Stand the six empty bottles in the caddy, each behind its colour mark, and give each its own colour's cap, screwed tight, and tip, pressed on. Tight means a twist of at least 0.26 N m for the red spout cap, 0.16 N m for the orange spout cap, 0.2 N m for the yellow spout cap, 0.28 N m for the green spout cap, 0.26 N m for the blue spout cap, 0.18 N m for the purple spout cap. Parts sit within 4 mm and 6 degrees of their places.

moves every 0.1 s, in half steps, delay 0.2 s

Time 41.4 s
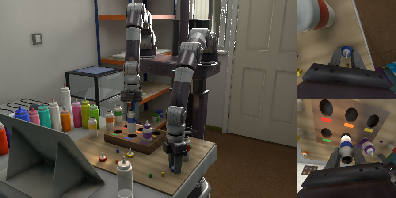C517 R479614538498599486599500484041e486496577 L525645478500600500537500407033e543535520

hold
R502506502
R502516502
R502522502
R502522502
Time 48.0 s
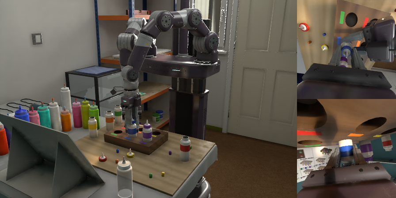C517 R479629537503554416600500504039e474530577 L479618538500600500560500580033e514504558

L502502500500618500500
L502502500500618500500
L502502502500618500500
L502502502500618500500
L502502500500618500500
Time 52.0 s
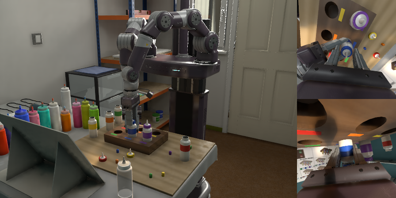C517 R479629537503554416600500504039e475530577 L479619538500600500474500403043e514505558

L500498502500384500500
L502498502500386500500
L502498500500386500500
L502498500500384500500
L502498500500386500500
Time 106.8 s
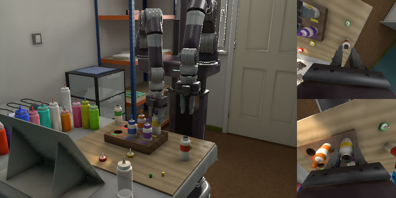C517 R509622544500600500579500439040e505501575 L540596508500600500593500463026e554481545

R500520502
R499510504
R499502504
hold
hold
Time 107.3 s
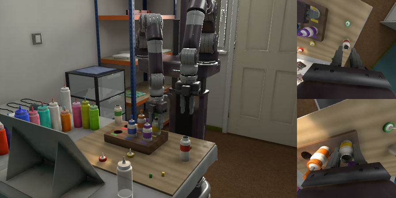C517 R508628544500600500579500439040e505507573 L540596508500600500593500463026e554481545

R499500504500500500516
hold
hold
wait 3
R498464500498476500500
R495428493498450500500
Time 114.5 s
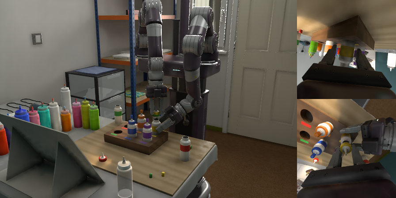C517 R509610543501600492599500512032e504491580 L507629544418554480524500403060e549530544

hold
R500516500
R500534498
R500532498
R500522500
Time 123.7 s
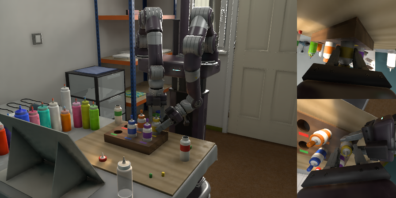C517 R508618544500600500599500510043e505500577 L507630544419555480524500403040e549531543

R499500504500386500500
R500500502500386500500
R500498502500386498500
R500498502500392498479
R500498502498434500500
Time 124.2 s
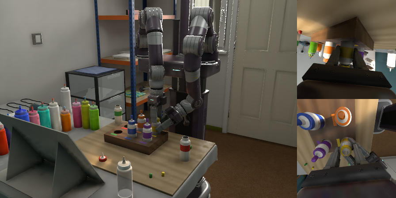C517 R509619544500600500537500593043e505500577 L507630544419555480524500403040e549531543

R499498504500478500500
hold
R499498504500508500500
R499500504500548500500
R499500504500592502500
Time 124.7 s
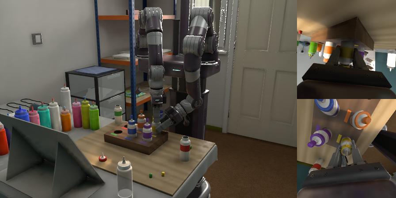C517 R508618544500600500497500600033e505500577 L507630544418554480523500403040e549531544

R499500504500612502500
R499500504500614500500
R499500504500614500500
R499500504500614500500
R499500504500616502500
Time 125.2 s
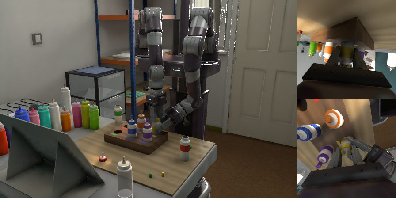C517 R508619544500600500576500565033e505500577 L507630544418554480523500403040e549531544

R499500504502616502500
R499500504500614500500
R499500504500614500500
R499500504500616500500
R499500504502616500500
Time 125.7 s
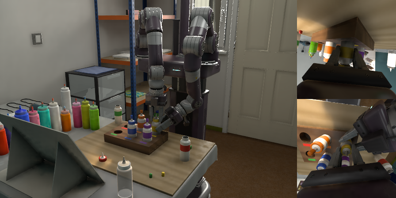C517 R508619544500600499593500462033e505500577 L507630544418554480523500403040e549531543

R501500504502614500500
R501500504500614500500
R501500504500616500500
R499500504500614500500
R499500504500614500500
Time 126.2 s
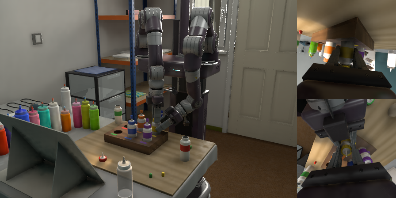C517 R508619544500600499509499400033e505500577 L507630544418554481523500403040e549531543

R501500504502616500500
R501500504502618500500
R499502504500610500500
R500502502500570500500
hold
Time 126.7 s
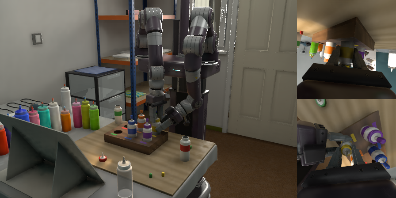C517 R509619544500600500417500444033e505501577 L508630544418555482522500402040e550531543

R500500502
hold
R500500502500504500515 L498498500500496500521
R500500502500504500513
L500498502500496500500
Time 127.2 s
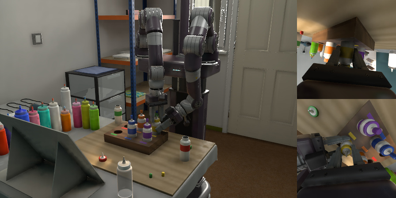C517 R508619544500600500408500461032e505501577 L507630544418555482522500402040e550531543

R500498502
hold
hold
hold
hold
hold
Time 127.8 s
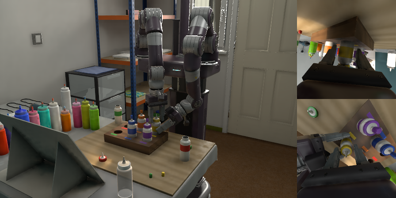C517 R508619544500600501407500463045e505501577 L507630544419555480524500403060e549531544

R500500500
hold
R500498502
hold
R497492504498498500500 L502494502
R495464505498482500500 L515470505500498500500
R485436513500464500505 L525438507500494500500
R452436537500454500500 L516404503
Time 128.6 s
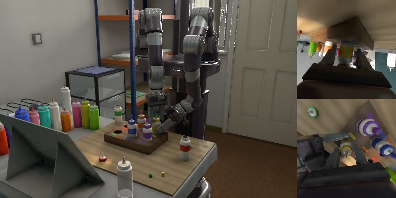C517 R508619544500600500407500462045e505500577 L508629544419555480524500403060e549530543

R419454559500452500500 L498384491500496500503
R399474574502454500500 L490398459501486494500
R394490583502458500504 L491428425505470487490
R401494588500460500500 L498480398511454476500
R409494596502462500503 L505524383517444469495
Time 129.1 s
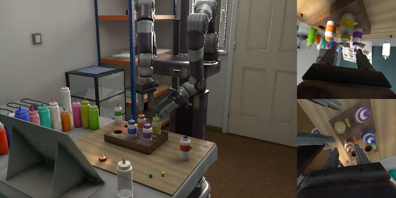C517 R493606556500600500429500429050e494486586 L511606540422557475531500405063e552505547

R417496606502464502500 L510546380523438466500
R425496611502466502503 L510550380528438465495
R430494614502470500500 L509550384533448468500
R434498613502472500500 L506550387535458470495
R443518599502472500500 L504550387536470473500
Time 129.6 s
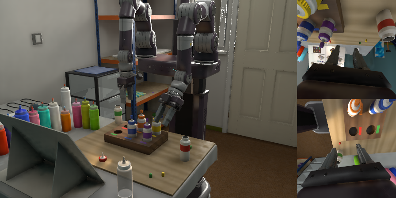C517 R469605582500600499458499409061e476480597 L511611509459580457573500431043e544497546

R456540579500470500500 L502550390537480477495
R472548545500464500500 L505548393537486479500
R488546518502460502505 L508546402533488480500
R499530504502470502500 L508548430521492486500
R502512500500486500496 L506554462509496494500
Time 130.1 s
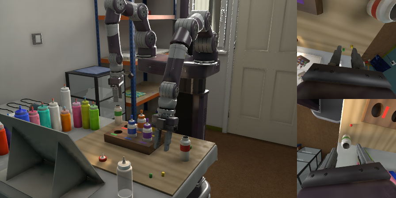C517 R455613605501600499486499401061e458486608 L512626479489598482588501452033e539516529

L503538486502498498500
L501516496
hold
hold
hold
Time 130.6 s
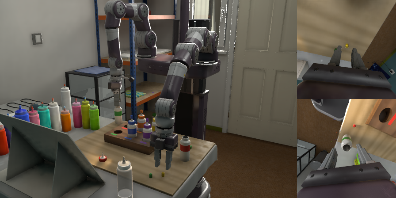C517 R455617605501600500500500400062e458490608 L512636469496600493589500455033e539537522

hold
hold
R502526502500500502503 L502516502500500500503
R502552500500500502492 L502534500500500500491
R502560500 L502538500
R502552500500500500496 L500532500498500500485
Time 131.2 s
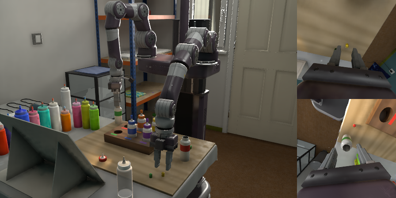C517 R455619605500600500500500400065e458492608 L513638469496600493590500455036e539538523

R502532502 L502518502
L502506502
R502500502
hold
hold
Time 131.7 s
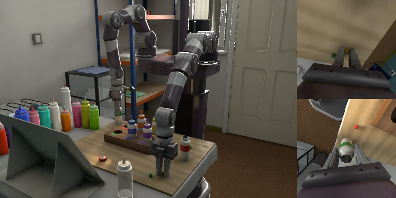C517 R455630605500600500500500400049e454504604 L512645469497600492590500455019e539546523

R500498500500500500480 L500498500500500502481
hold
hold
hold
hold
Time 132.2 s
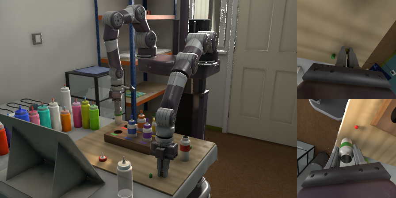C517 R455630605500600500500500400041e455504604 L513645468496600492589500455011e540546523

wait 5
L504496503
hold
hold
hold
R500466498500498500500
R501436486500494500500
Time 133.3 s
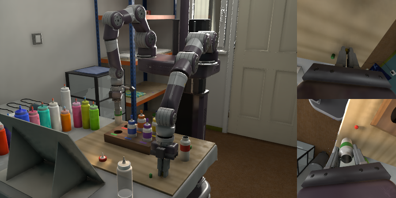C517 R455630605500600500499500400041e455504604 L513645469496600492590500455011e540546523

R506432452500482500500 L502498502
R511442415500470500500
R514460389500466498500
R514476378500468500500
R517482375500472500500
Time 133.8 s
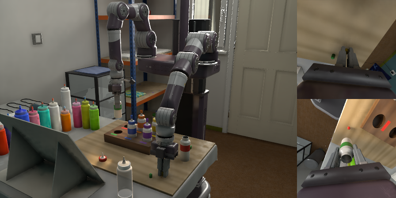C517 R456617594500600500512500401041e463491602 L513645469496600492590500455011e540546523

R517480377498474500500
R516482379498478498500
R515488387498482498500
R510512420498488500500
R506534458
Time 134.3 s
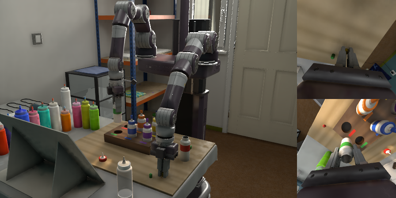C517 R460612561500600501537501407041e472492589 L513645468496600492590500455011e540546523

R503526486
R500508498498498500500
hold
hold
R500508500
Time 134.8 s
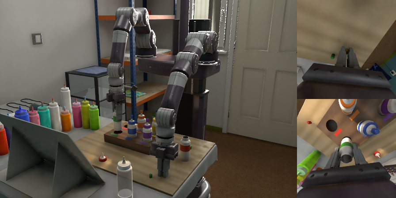C517 R461616549500600500542500409041e474500583 L513645468496600492590500455011e540546523

R500518500
R500520502
R500522502
R502528502
R501534504
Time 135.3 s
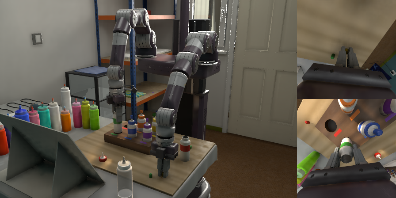C517 R461619549500600501543500410041e473502582 L513645468496600492590500455011e540546523

R500530502
R500520502
R502510502
hold
hold
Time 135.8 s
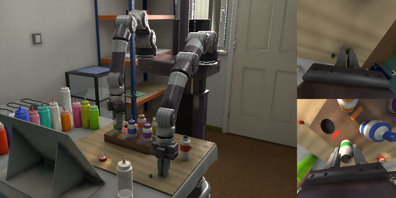C517 R461627549500600501543500409041e473509580 L513645468496600492590500455011e540546523

hold
R500500502500500500515
hold
hold
Re493494493
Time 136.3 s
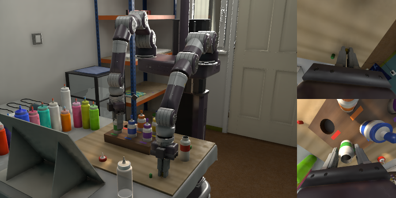C517 R461628549500600500543500409056e473509580 L513645468496600492590500455011e540546523

hold
hold
hold
R500470502498488500500 L499468514
R499440506498476500500 L498440530500502500500
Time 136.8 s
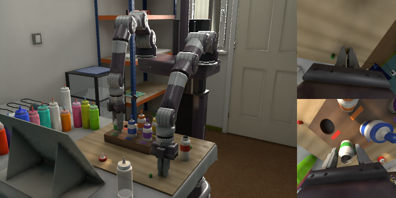C517 R461628549500600500543500409056e472509579 L513645468496600492590500455011e540546523

R492418521500466500500 L497428565500506498500
R483408533502462500500 L495434595502512498500
R474408546500462500500 L492436609502514498500
R470412557502464498500 L494438613502514498500
R467416561502468498500 L494438613502516498500
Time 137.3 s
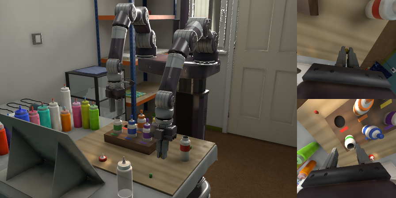C517 R459609554500600499565500424056e473495586 L512631483495600491587500450011e537523527

R470428557502470500500 L494440611502518500500
R479470543502470500500 L494440611504520501500
R489510524502474500500 L494440609504520499500
R496518511502486500500 L492442609502522498500
L492444609502526498500
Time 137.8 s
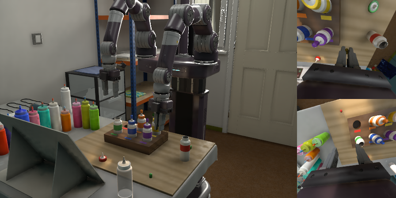C517 R452594567500600499585499447056e471479600 L510614513494600492578500437011e535499542

L494442609502528498500
L497450606502526500500
L497484577502520500500
L498518542504512499500
L499522516
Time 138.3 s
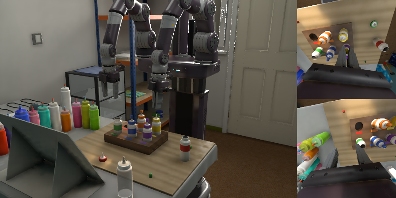C517 R451596568500600500587500450056e470480599 L508601541493599493562499421011e536481562

hold
hold
hold
hold
hold
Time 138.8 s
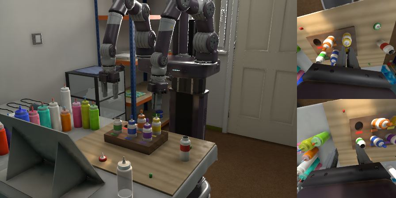C517 R451596568500600500586500450056e470480599 L508604544493600495559500419011e534483563

hold
R502498498
hold
hold
hold
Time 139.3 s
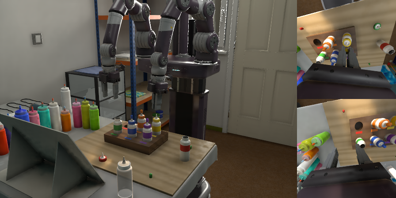C517 R451596567500600500586500450056e470480599 L508604544493600495559500419011e534483563

L502516502
L504530503
L504530503
L502522500
L502518500
L502516502
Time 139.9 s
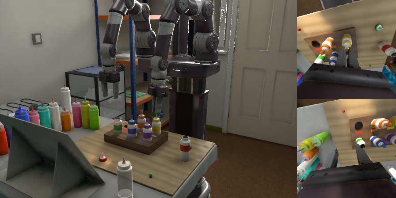C517 R451596567500600500586500450056e470480599 L508609544493600495559500419011e532487562

L502514502
L502512502
L504512503
R500500500
hold
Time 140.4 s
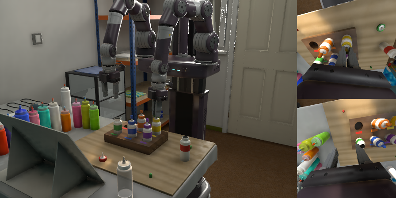C517 R451596568500600500586500450056e470480599 L508613544493600495559500419011e530490560

hold
L504498503
L504486503
L502486502
hold
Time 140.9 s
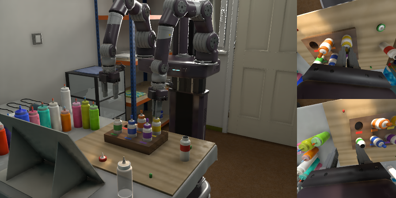C517 R451596568500600500586500450056e470480599 L508613544493600495559500419011e530490561

L502496502
hold
hold
L502506500
L502512500
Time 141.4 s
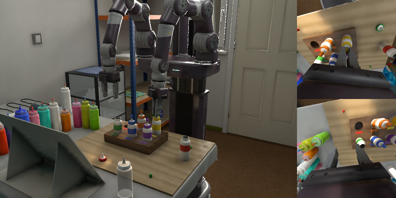C517 R451596568500600500586500450056e470480599 L508611544493600495559500419011e531488561

L502508502
L502502502500500500515
hold
hold
hold
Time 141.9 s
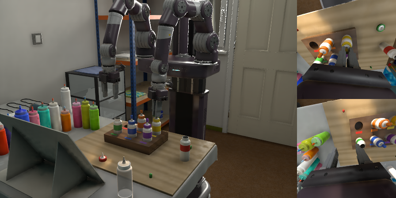C517 R451596567500600500586500450056e470480599 L508613544493600495559500419022e530490561

hold
hold
R473488521500510500500 L504470501500496500500
R445480540500520500500 L513448496500490500506e530462514
R440478545500524500500 L540470482502476498500e536478493
R451482539500520500500 L570508465503460496506e533504466
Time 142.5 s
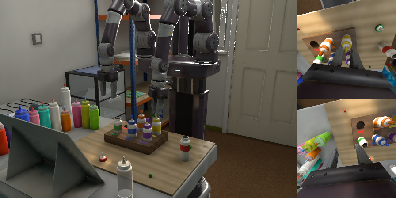C517 R447595570500600500584500446056e469480601 L509609544493600495561500421027e531488561

R473490521502512500500 L584538456503454496500e527528448
Re495502503 L587556454503452496507e528544440
R500498500 L586564456505450497500
L586564458503450496507
L581564461500452498500
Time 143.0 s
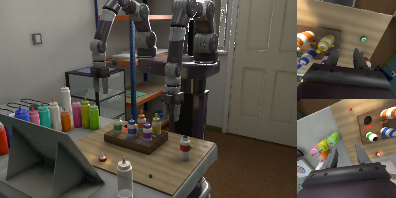C517 R438592576501600500577500436056e464478606 L528616534497600497586501449045e540490552

L572564468502456498500
L546558477502468498500
L522548490500482498500
L508528500
L502508500498498500500
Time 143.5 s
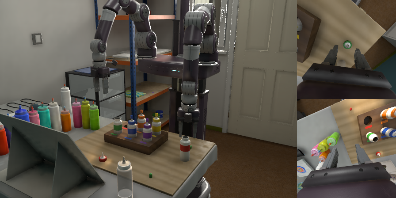C517 R439592576500600500577500436056e464478606 L544633525500600500599500484052e549506537

hold
hold
L502520500500500500503
L502540500500500500494
L500544500
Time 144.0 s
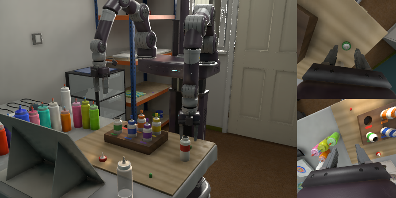C517 R438592577500600500577500436056e464478606 L545636525500600500599500486053e549509535

L500536500500500500487
L500522502
L502508502
hold
hold
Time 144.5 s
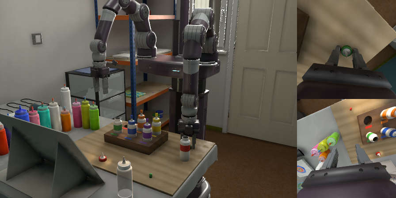C517 R438592576500600500577500436056e464478606 L545646525500600500599500486041e548519533

L500498502500500500481
hold
hold
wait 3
R514492493488494508500 L502466500e509470518
R526488481478490516505 L502434500e515442536
